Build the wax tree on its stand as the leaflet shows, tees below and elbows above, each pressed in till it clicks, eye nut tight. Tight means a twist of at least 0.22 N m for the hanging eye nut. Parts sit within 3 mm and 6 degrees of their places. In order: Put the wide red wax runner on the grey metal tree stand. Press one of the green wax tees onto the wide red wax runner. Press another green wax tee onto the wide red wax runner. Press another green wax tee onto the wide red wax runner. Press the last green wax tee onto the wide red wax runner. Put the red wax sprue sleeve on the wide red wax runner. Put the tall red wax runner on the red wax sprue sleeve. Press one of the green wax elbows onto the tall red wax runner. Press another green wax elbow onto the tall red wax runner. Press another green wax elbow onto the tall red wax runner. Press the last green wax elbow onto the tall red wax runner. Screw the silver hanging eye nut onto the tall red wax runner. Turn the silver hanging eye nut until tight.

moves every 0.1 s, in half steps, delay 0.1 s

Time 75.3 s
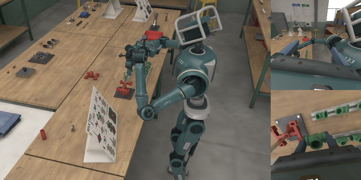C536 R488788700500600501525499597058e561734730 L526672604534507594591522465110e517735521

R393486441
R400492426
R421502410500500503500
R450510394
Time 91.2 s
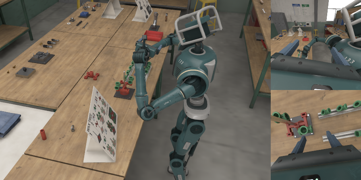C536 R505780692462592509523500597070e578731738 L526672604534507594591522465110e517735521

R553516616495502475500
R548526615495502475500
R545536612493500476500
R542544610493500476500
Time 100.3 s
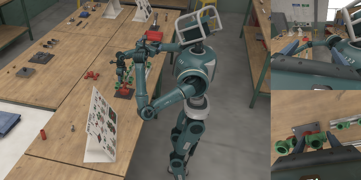C536 R474796685499600501524499597070e544736714 L526672604534507594591522465110e517735521

R500502500
R500498500
R500478500
R500456500
R500440503502500501500
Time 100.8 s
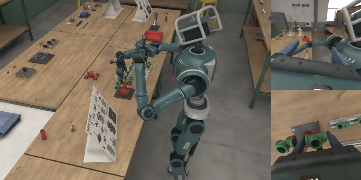C536 R474795686500600501523499597070e544736714 L526672604534507594591522465110e517735521

R508436509502500504500
R521440528502500507500
R539452553502500510500
R556470574503500515500
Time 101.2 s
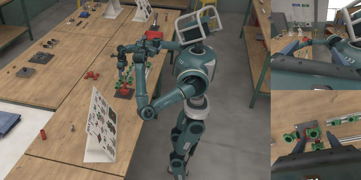C536 R476781688496600502524499597070e546730719 L526672604534507594591522465110e517735521

R567484586504500517500
R570496591503500515500
R570504591503500515500
R570510591503502515500
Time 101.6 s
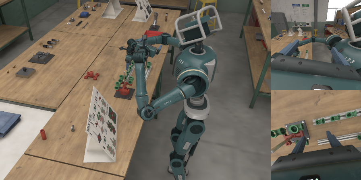C536 R490777706484599505524499597070e567727735 L526672604534507594591522465110e517735521

R569514590504502517500
R569516590503500518500
R569520590502500517500
R569524590503502515500
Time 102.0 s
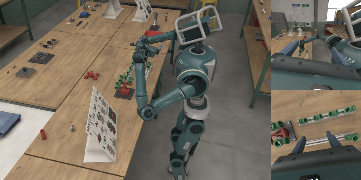C536 R505779726471595508524499597070e593720743 L526672604534507594591522465110e517735521

R569528590504502517500
R567534589503500518500
R565538587503500518500
R562544585504502517500e546466488
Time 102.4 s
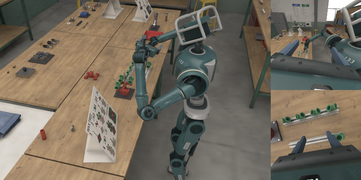C536 R519784743461592511525499597070e613708743 L526672604534507594591522465110e517735521

R559546579504502517500e530482491
R544542560501500514500
R530532540502500510500
R515518520
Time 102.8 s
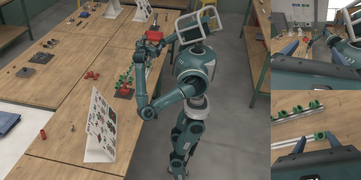C536 R533794761450586513525500597070e620703741 L526672604534507594591522465110e517735521

R505506507
R500500500500502500500
hold
hold
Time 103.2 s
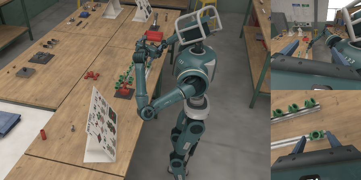C536 R535797765448584514526500597070e620703741 L526672604534507594591522465110e517735521

hold
R494516501502498501500
R490530500
R489542501
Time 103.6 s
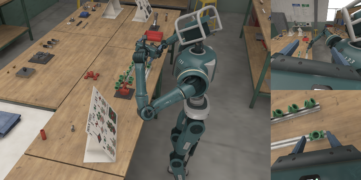C536 R535799765447584514525499597070e619704741 L526672604534507594591522465110e517735521

R489546504
R489542504
R493536502
R496520502
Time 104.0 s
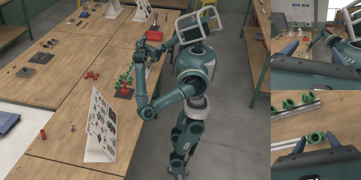C536 R532808765447584514525499597070e613709743 L526672604534507594591522465110e517735521

hold
hold
hold
R500500500
hold
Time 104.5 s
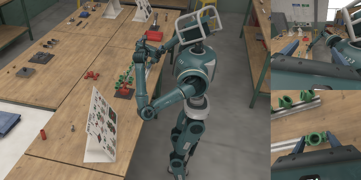C536 R532810765447584514525499597070e612711743 L526672604534507594591522465110e517735521

hold
R500500500500498500460
R500500500502498501460
R500500500502500501460
R500500500500502500460
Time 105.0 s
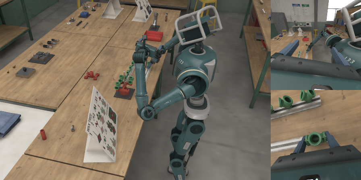C536 R532810765447583514524499597059e612711743 L526672604534507594591522465110e517735521

R500500500498500499490
R500500500500500500490
R500488500500500500490
R501464498
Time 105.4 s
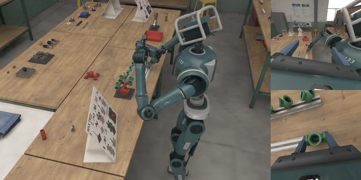C536 R532810765447583514525499597058e612711743 L526672604534507594591522465110e517735521

R496442483
R489430457
R482430431
R477440409
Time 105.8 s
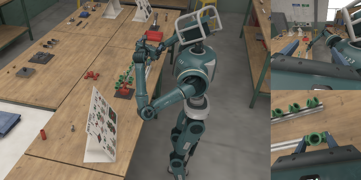C536 R531799761447583514525499597058e617706742 L526672604534507594591522465110e517735521

R474452396500498500500
R474460390
R473464388
R472468386
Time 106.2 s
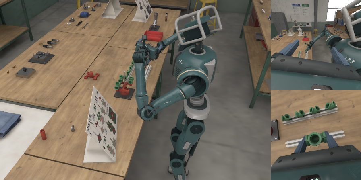C536 R526789742447583514524499597058e619704741 L526672604534507594591522465110e517735521

R469472387
R469476387
R469480387500498500500
R467482385
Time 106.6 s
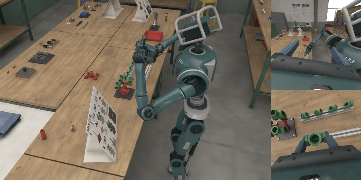C536 R518781714447583514524499597058e609712743 L526672604534507594591522465110e517735521

R465486386e385560489
R460490387
R456494389501498498500
R451504390
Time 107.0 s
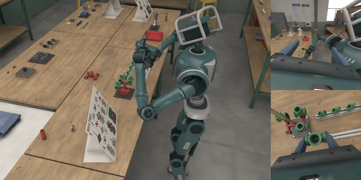C536 R510778689446583514523499597058e585725741 L526672604534508594591522465110e517735521

R444514395
R436528401e394544424
R434540417
R433550440
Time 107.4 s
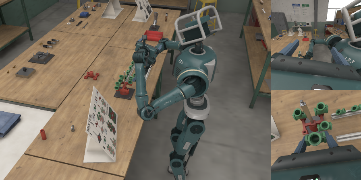C536 R498781666447584514523498597058e558737727 L526672604534508594591522465110e517735521

R448546463499498502500
R471526484
R490510497
R497504500
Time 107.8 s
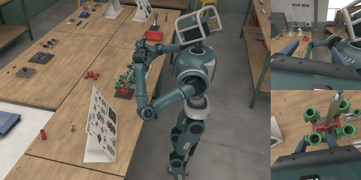C536 R487789657447584514523498597058e550743717 L526672604534507594591522465110e517735521

hold
hold
hold
hold
R494506501500502500500
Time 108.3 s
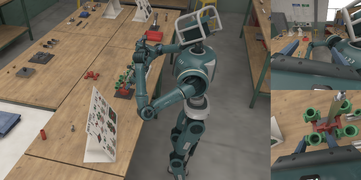C536 R486790657446583513522499597058e550743716 L526672604534507594591522465110e517735521

R492510501500504500500
R494510498
R498508499
R500510500
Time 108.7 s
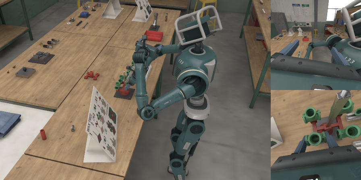C536 R485792656447583514524499597058e549744715 L526672604534507594591522465110e517735521

R499510502
R500510500
R500510500
R500506500
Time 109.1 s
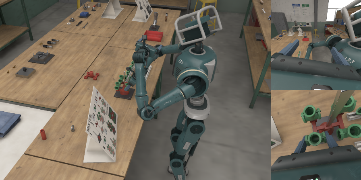C536 R485794657447583514524499597058e550745715 L526672604534507594591522465110e517735521

hold
hold
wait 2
R501508498506500505500
R501516498512500507500
